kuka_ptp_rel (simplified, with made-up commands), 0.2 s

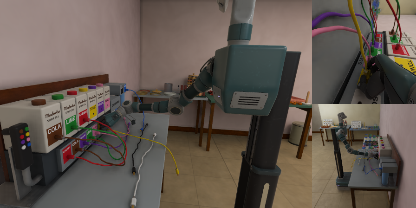R joints 35 30 -15 51 94 -57 -140, 699 -276 879, 79 6 -61, -3 100 5, 2, tips 21 36 102, 18 61 108, 6 45 62, -10 43 56, -22 42 50. Torso joints 781. Base. Camera 261 660 1290, 10 -97 -23, -99 -11 3

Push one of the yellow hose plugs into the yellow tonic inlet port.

GRIP(0.0)
